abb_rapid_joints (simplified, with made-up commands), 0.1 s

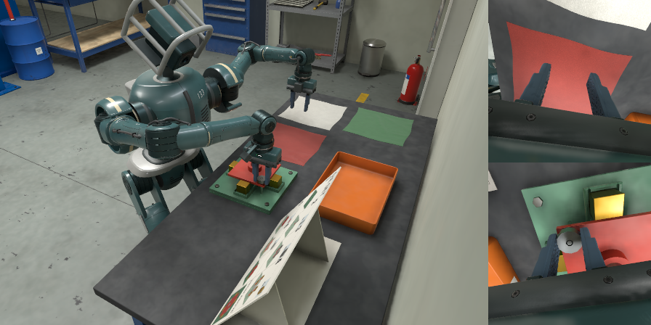R joints 107 0 -100 86 -73 82 150, 404 82 81, 1 0 -100, -92 -39 0, 29. L joints 84 126 -71 123 -75 99 -72, 182 506 112, 3 -7 -100, 94 34 0, 50. Torso joints 315. Base. Camera 1071 -571 819, -61 53 -58, 66 75 -1
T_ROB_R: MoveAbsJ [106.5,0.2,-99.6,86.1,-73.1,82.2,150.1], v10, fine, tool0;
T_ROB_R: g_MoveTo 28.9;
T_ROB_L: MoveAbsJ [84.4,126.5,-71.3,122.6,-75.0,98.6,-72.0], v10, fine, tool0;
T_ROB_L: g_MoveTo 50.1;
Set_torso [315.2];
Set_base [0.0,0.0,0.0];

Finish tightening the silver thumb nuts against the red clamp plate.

T_ROB_R: MoveAbsJ [106.6,0.4,-99.6,85.8,-73.0,81.8,152.1], v20, fine, tool0;
T_ROB_R: g_MoveTo 0.0;
T_ROB_L: MoveAbsJ [84.4,126.4,-71.4,122.6,-75.0,98.6,-72.0], v10, fine, tool0;
